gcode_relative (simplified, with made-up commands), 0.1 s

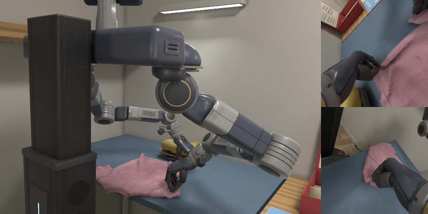R 323 -58 19, 1 11 -99, -39 92 9, 0, tips 14 52 119, 16 57 126, 4 51 124, -13 49 122, -27 51 110. L 555 59 18, 5 10 -99, -10 99 10, 0, tips 20 -49 121, 29 -58 126, 4 -51 123, -12 -49 122, -27 -51 110. Base. Camera -482 -603 484, 78 61 -16, 62 -78 4

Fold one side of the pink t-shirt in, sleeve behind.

T1 G91 G1 X-0.9 Y1.5 Z4.2 A-0.4 B-0.3 C-0.3 S0.0
T2 G91 G1 X-0.8 Y-0.4 Z1.3 A-0.3 B0.5 C0.0 S0.0
T2 M100 (middle) -0.1 1.3 -0.4
